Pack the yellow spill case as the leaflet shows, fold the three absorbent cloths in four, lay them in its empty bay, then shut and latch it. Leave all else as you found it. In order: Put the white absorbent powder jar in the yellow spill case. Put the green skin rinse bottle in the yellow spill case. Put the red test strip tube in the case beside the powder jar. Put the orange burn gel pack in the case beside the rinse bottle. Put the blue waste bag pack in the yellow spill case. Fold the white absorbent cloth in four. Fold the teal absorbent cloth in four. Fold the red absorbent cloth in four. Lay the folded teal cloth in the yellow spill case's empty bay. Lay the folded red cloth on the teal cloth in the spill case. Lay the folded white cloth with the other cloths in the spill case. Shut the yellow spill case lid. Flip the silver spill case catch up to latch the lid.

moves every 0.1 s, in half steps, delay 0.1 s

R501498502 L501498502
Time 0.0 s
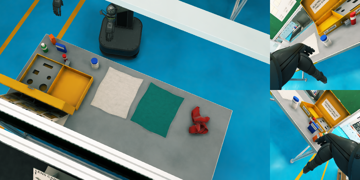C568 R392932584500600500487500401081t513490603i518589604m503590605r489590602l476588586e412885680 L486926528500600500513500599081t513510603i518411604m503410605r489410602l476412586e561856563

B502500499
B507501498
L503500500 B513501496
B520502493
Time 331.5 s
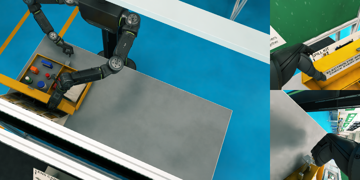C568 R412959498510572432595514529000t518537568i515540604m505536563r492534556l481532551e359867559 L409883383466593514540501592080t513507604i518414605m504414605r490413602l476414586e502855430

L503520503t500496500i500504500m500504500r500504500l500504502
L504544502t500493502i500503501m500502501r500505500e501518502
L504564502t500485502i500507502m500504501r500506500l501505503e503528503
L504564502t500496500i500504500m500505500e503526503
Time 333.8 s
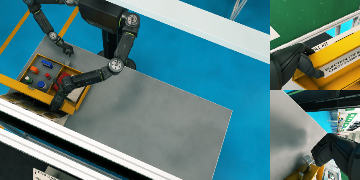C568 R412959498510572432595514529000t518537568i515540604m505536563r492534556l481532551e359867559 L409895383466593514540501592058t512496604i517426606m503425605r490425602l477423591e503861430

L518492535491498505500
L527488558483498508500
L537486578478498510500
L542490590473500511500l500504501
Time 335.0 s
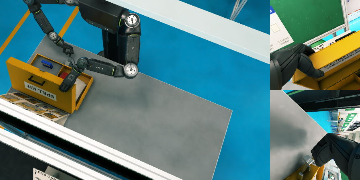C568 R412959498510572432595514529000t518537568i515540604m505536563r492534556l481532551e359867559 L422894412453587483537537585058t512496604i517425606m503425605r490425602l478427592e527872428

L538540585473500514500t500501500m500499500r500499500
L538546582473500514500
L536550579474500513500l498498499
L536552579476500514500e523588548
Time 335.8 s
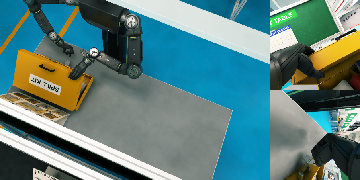C568 R412959498510572432595514529000t518537568i515540604m505536563r492534556l481532551e359867559 L432908436442571460531564570062t512499604i517424606m503425605r490424602l477426592e535894440

L528576560478500510500t501499500m500498500r500498500l499494497e543588601
L527580555478500510500l499494497e540578604
L525582550478500510500t501500500i500499500m500498500r500498500l499495497e537568604
L522584546478500510500e530556597
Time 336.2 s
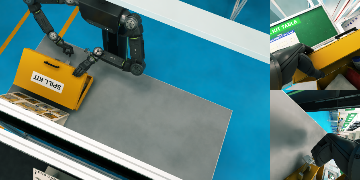C568 R412959498510572432595514529000t518537568i515540604m505536563r492534556l481532551e359867559 L436919445438562452527574561064t513499605i517423606m503423605r490422602l477420590e541909455

L519578539479500509500i500498499e519540575
L514562530485502507500t500499500m500499500
L511542520489502506500i500499500
hold
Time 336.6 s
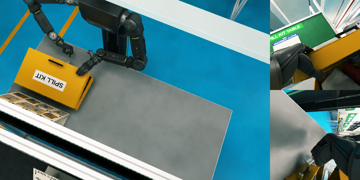C568 R412959498510572432595514529000t518537568i515540604m505536563r492534556l481532551e359867559 L439931451436553445523582552066t513501604i518422605m503422605r490421602l477419589e545916467

Ll499500500
L503502503500500500500t499499501l500501500
hold
Lt499498501
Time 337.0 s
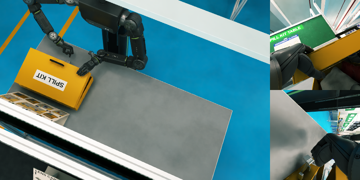C568 R412959498510572432595514529000t518537568i515540604m505536563r492534556l481532551e359867559 L439933452435551444522584550067t513501604i518421605m503421605r490421602l477420590e545917469

Lt500498500r500501500l500501500
Lt500492501i500503500m500502500r500505500
Lt501485501i500507501m500504500l499501500
L502498499t501480501i500509501m500505500l499501500
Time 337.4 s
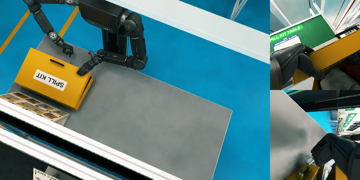C568 R412959498510572432595514529000t518537568i515540604m505536563r492534556l481532551e359867559 L439934452435551444522583550066t512501605i517423606m503422605r490424602l478425591e545917469

L503496497t501485500i500505500m500503500
Lt500491501i500500499m500501500r500502500
Lt500495501i500498500m500499500
Lt499497501i500497500m500498500l499499500
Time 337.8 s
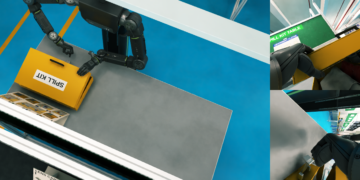C568 R412959498510572432595514529000t518537568i515540604m505536563r492534556l481532551e359867559 L439934452435551444523583550060t513499605i518427606m503425605r490425602l478426592e545916469

Lt500497500i500496500
L502498499t500497500m500498500
hold
L503504500498500501500i500499500
L504512502497500503500t500497501i500499500l500499500
L506526508494500502500t500498501m500499500r500499500l500498499
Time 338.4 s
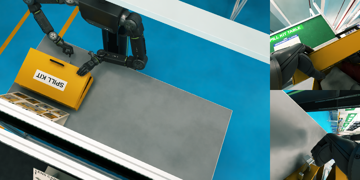C568 R412959498510572432595514529000t518537568i515540604m505536563r492534556l481532551e359867559 L439933452435551444522584550066t513502604i518423606m503423605r490426602l477425592e545917469

L508540509491500505500i500499500r500496500l500497499
L507548512489500506500t499498500m500498500r500495500l500497499e492514525
L507552512489500506500m500499500l500497499e491516533
L506544511t499496501i500501500m500501500r500502500l499500500e494514531
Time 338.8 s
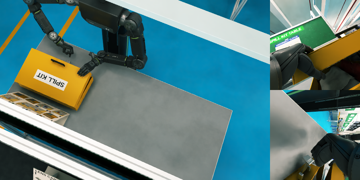C568 R412959498510572432595514529000t518537568i515540604m505536563r492534556l481532551e359867559 L440938453434547442520586547069t513503604i518422606m503422605r490423602l477423591e544918470

L506534511494500502500t500491501i500503500m500503500r500505500l500501500
L508522514494500502500t500497500i500499500m500499500r500499500l500497499
L511516520m500499500e503508523
L513512523r499498500l500497499e507508528
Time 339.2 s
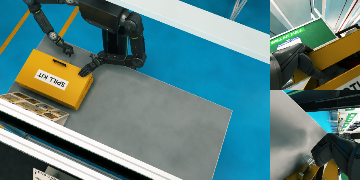C568 R412959498510572432595514529000t518537568i515540604m505536563r492534556l481532551e359867559 L440944455433543440519588543066t513501605i518423606m503422605r490422602l477423591e543920475

L513510526498500501500e510508531
L513512526t500498501
L513516526
L512520521
